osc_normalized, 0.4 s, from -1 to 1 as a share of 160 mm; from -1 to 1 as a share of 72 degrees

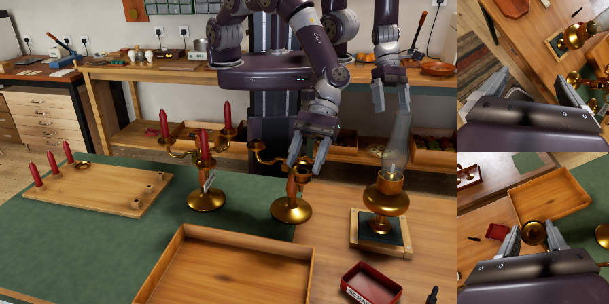R 588 18 224, 64 -37 -67, -49 -87 1, 51. L 301 314 235, 55 5 -83, 43 -87 24, 94. Base. Camera 1247 -93 633, -87 -8 -49, -6 100 -5

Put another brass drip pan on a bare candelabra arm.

[-0.004, 0.002, -0.056, 0.000, 0.000, 0.000, 0.12, 0.000, 0.000, 0.000, 0.000, 0.000, 0.000, -1.00, 0.000, 0.000, 0.000]
